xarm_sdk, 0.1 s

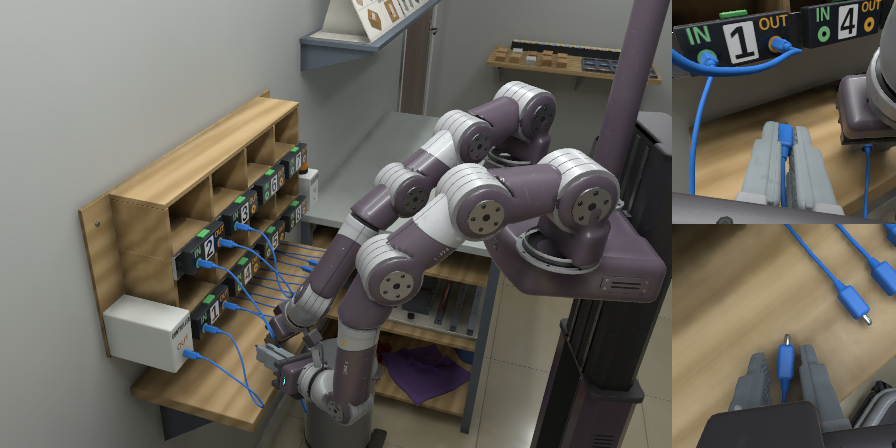R 552 -9 18, 40 -41 -82, -71 -71 1, 27. L 550 131 97, 76 -64 -14, -64 -71 -29, 12. Base. Camera 374 1042 902, 5 -87 -48, -100 -7 3
right.set_servo_cartesian([552.2, -8.6, 18.0, 179.5, -35.1, -44.6])
right.set_gripper_position(247)
left.set_servo_cartesian([549.6, 130.9, 97.1, -114.7, -71.1, -106.4])
left.set_gripper_position(107)
base.move(0.0, 0.0, 0.0)

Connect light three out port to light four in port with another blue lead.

right.set_servo_cartesian([553.1, -9.3, 15.4, 179.5, -35.2, -44.6])
right.set_gripper_position(251)
left.set_servo_cartesian([550.2, 131.0, 96.6, -114.9, -71.2, -106.2])
left.set_gripper_position(0)
base.move(0.0, -0.1, 0.0)
